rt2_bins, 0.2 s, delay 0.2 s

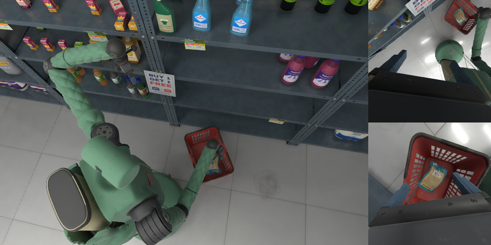R 614 -16 340, 6 -25 -97, -97 -24 0, 110. L 350 471 1095, 0 0 -100, 0 -100 0, 110. Camera 252 -370 2177, 16 37 -92, 83 -55 -8

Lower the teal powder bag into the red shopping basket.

1 128 128 128 128 128 128 0 128 128 128 128 128 128 0
